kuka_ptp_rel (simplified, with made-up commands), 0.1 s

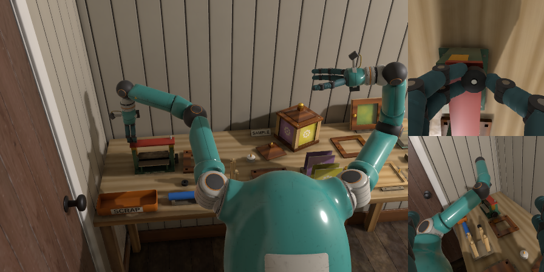R joints 118 66 12 113 118 -85 125, 312 -122 1294, 22 96 -19, 96 -25 -16, 126, tips 0 -75 146, 12 74 147, -12 74 147. L joints 137 35 92 69 -102 -103 107, 503 566 943, 1 1 -100, 100 6 1, 19, tips 0 18 145, 12 -18 146, -12 -18 146. Torso joints 300. Base. Camera -812 234 1878, 81 2 -58, 0 -100 -3

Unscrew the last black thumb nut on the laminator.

R: PTP_REL {A1 -0.12, A2 -0.03, A3 0.04, A4 0.02, A5 -0.01, A6 0.00, A7 -0.04}
L: PTP_REL {A1 -0.66, A2 -0.02, A3 -0.71, A4 -0.16, A5 0.78, A6 -0.45, A7 12.57}
L: GRIP(4.3)
